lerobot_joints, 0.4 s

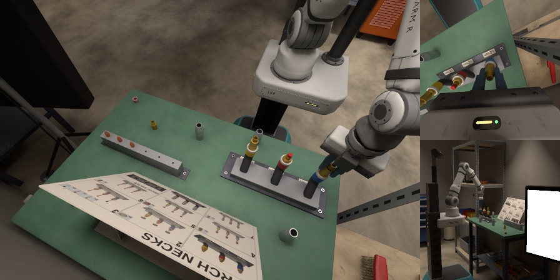R joints -20 21 117 0 43 -139, 487 154 151, -1 -1 -100, 36 93 -1, 20. Torso joints 515. Base. Camera 795 -57 609, -50 -19 -84, -38 93 1
{"j1.pos": -19.9, "j2.pos": 21.3, "j3.pos": 116.7, "j4.pos": -0.2, "j5.pos": 42.7, "j6.pos": -138.9, "grip.pos": 18, "t1.pos": 515.2, "forward.pos": 0.0, "left.pos": 0.0, "turn_left.pos": 0.0}

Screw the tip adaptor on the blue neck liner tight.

{"j1.pos": -19.9, "j2.pos": 21.2, "j3.pos": 116.8, "j4.pos": 0.3, "j5.pos": 42.5, "j6.pos": -91.3, "grip.pos": 0, "t1.pos": 515.4, "forward.pos": 0.0, "left.pos": 0.0, "turn_left.pos": 0.0}
